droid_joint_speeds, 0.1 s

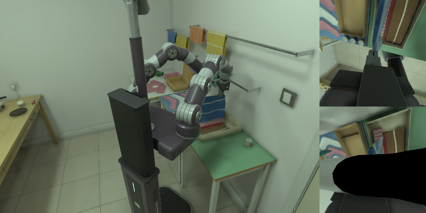R joints -7 50 3 68 13 48 33, 617 -85 276, 18 19 -97, -53 -81 -25, 2. L joints -31 29 18 85 -18 49 11, 466 6 283, 12 21 -97, -52 -82 -24, 2. Torso joints 792. Base. Camera -573 -630 927, 61 61 -50, 68 -73 -6

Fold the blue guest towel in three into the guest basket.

[-0.09, 0.01, -0.02, -0.03, -0.08, -0.03, 0.19, 0.97, 0.11, 0.00, 0.00, 0.01, -0.01, -0.03, -0.10, 0.97, 0.000, 0.000, 0.000, 0.00]
